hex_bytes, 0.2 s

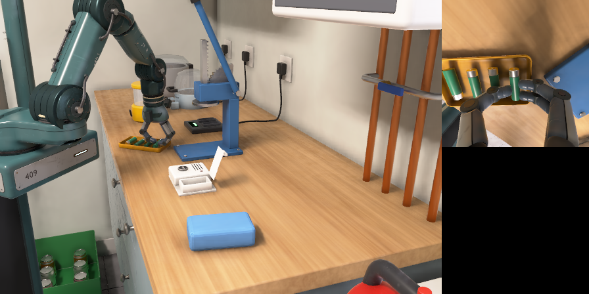R -186 420 1197, 3 99 10, 94 1 -33, 8, tips 0 -12 109, 10 11 110, -10 11 109. Camera 1345, 0 34 94, 100 0 0

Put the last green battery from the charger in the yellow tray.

800800800800800800E3B8007CC80D80083380E800834805
